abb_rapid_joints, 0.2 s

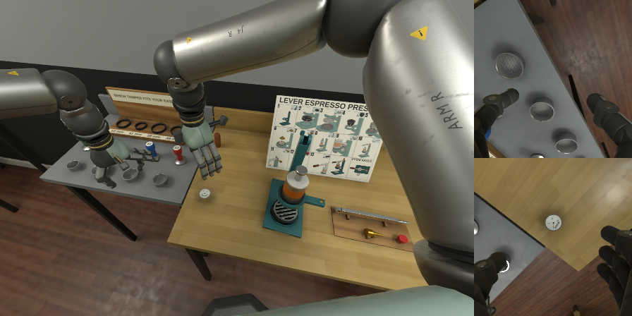R joints 122 -3 -120 84 -62 35 -31, 529 52 208, -1 0 -100, -88 -48 1, 102, tips 0 -62 145, 23 59 147, 0 58 147, -23 58 146. L joints 120 44 -130 101 -67 15 93, 547 304 147, 3 1 -100, -64 77 -1, 74, tips 0 47 145, 23 -102 129, 0 -45 146, -23 -101 131. Torso joints 776. Base. Camera 134 -8 642, 66 -9 -74, -13 -99 0
T_ROB_R: MoveAbsJ [121.7,-3.0,-119.8,84.5,-61.6,35.0,-30.6], vmax, fine, tool0;
T_ROB_R: g_MoveTo 102.3;
T_ROB_R: Set_thumb [0.0,-61.8,145.3];
T_ROB_R: Set_index [23.0,58.5,146.7];
T_ROB_R: Set_middle [0.0,58.3,146.8];
T_ROB_R: Set_ring [-23.0,57.8,146.5];
T_ROB_L: MoveAbsJ [120.1,43.9,-130.2,101.3,-67.2,15.4,93.0], vmax, fine, tool0;
T_ROB_L: g_MoveTo 74.5;
T_ROB_L: Set_thumb [0.0,47.0,145.1];
T_ROB_L: Set_index [23.0,-102.4,129.3];
T_ROB_L: Set_middle [0.0,-45.2,146.4];
T_ROB_L: Set_ring [-23.0,-100.9,130.7];
Set_torso [776.4];
Set_base [0.0,0.0,0.0];

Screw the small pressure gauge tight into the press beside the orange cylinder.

T_ROB_R: MoveAbsJ [118.1,-3.7,-120.6,84.8,-60.0,31.2,-29.4], vmax, fine, tool0;
T_ROB_R: g_MoveTo 87.3;
T_ROB_R: Set_thumb [0.0,-55.8,145.3];
T_ROB_R: Set_index [23.0,47.5,146.7];
T_ROB_R: Set_middle [0.0,47.3,146.8];
T_ROB_R: Set_ring [-23.0,45.8,146.5];
T_ROB_L: g_MoveTo 74.8;
T_ROB_L: Set_thumb [0.0,46.8,144.8];
T_ROB_L: Set_index [23.0,-102.8,128.8];
T_ROB_L: Set_middle [0.0,-46.1,146.3];
T_ROB_L: Set_ring [-23.0,-103.2,128.5];
Set_base [-0.1,0.0,0.0];
